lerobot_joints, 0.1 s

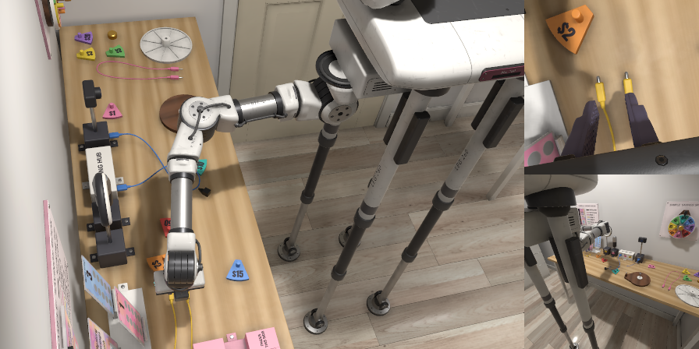R joints 2 93 -102 80 -86 93 -8, 705 304 66, -3 -25 -97, -100 7 1, 31. Torso joints 655. Camera 837 941 1408, -26 -55 -79, -95 28 11
{"j1.pos": 1.9, "j2.pos": 93.4, "j3.pos": -102.0, "j4.pos": 80.4, "j5.pos": -86.0, "j6.pos": 93.3, "j7.pos": -8.4, "grip.pos": 28, "t1.pos": 655.1}

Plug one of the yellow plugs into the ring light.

{"j1.pos": 1.8, "j2.pos": 92.8, "j3.pos": -102.2, "j4.pos": 77.9, "j5.pos": -86.3, "j6.pos": 92.6, "j7.pos": -8.6, "grip.pos": 28, "t1.pos": 655.2}
